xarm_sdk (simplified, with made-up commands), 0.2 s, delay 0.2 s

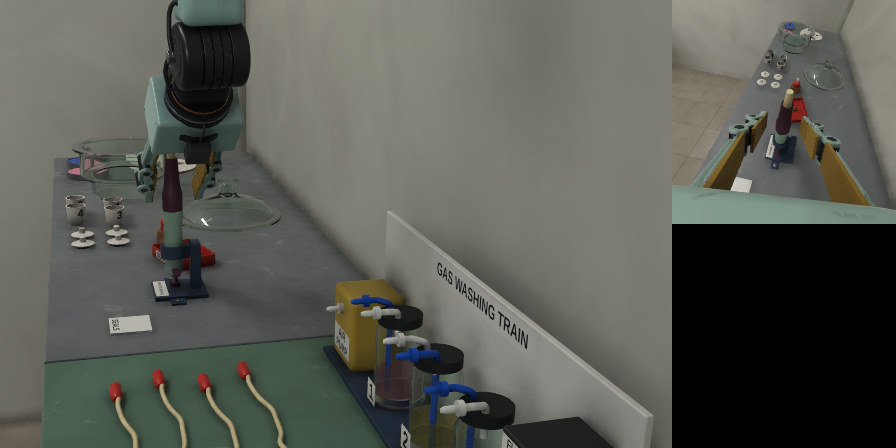R 542 -468 185, 74 6 -67, 8 -100 0, 66. Camera -846 -320 526, 92 -27 -28, -28 -96 2
arm.set_servo_cartesian([542.4, -467.8, 184.9, -179.9, -48.0, 4.8])
arm.set_gripper_position(318)

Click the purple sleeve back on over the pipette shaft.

arm.set_servo_cartesian([488.7, -472.4, 241.0, -180.0, -48.0, 4.8])
arm.set_gripper_position(439)
